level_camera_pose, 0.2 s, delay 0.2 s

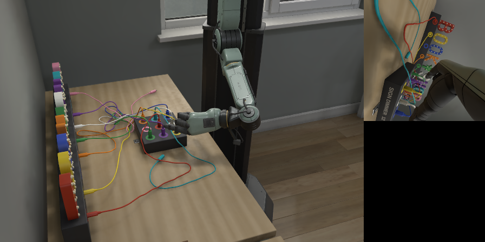R -8 728 1144, -62 27 73, -78 -10 -62, 78, tips 19 -12 148, 20 119 150, 8 53 89, -14 48 80. Base. Camera 840, 0 53 85, 100 1 0
R498682536438527573422490438078t500500500i500500500m500500500r500500500 B500500500

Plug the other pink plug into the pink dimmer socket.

R495673544452536580413496450057t500517501i500489500
